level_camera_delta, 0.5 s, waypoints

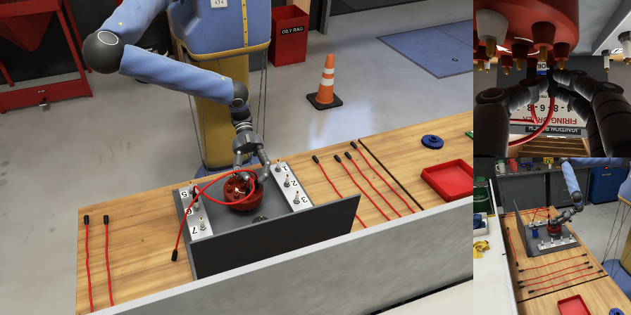R 30 856 828, 18 48 -86, 98 -4 18, 5, tips 0 -16 175, 15 10 176, -15 14 178. Base. Camera 1003, -3 67 74, 100 4 0

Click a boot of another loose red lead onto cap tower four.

R499514500500500500495t500533481i500475487m500473486 B500500500
